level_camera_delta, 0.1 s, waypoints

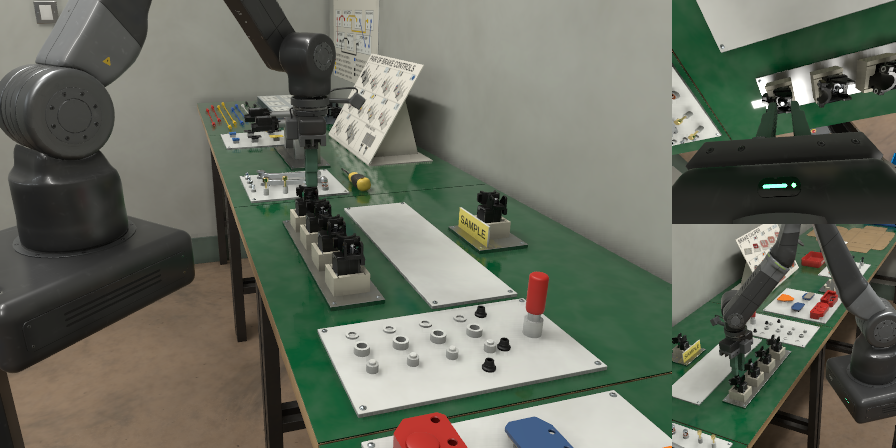R -48 304 1050, 0 100 0, 12 0 -99, 20. Base. Camera 406, 0 35 94, 100 0 0

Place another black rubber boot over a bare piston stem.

R546491436501500499500 B500500500
